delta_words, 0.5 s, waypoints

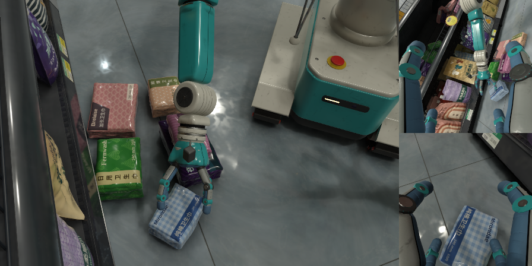R 24 701 343, -5 61 -79, -67 56 48, 111, tips 0 -62 123, 62 0 123, 0 62 123, -62 0 123. L 429 418 407, -94 7 34, 34 28 89, 126, tips 0 73 123, 73 0 123, 0 -73 123, -73 0 123. Camera 835, 6 80 60, 100 -8 0

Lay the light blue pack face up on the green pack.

R left 6 down 2 near 2 tipnear 1 cw 4 open 15t500485498i517500496m500516497r484500497 L right 0
